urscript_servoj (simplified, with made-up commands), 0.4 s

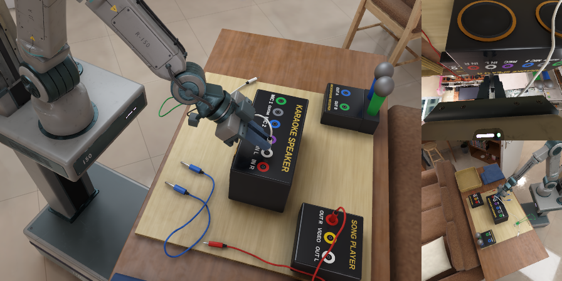R joints 9 16 16 124 -34 -10 24, 614 85 181, 73 23 -65, -30 96 0, 10. Torso joints 499. Base. Camera 769 -446 845, -31 55 -77, 87 49 0
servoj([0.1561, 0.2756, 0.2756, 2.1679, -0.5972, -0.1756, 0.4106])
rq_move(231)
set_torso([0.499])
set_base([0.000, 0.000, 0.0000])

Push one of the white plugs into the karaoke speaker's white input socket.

servoj([0.1070, 0.2962, 0.2219, 2.1756, -0.5507, -0.2072, 0.3665])
rq_move(255)
set_base([0.000, 0.000, 0.0004])
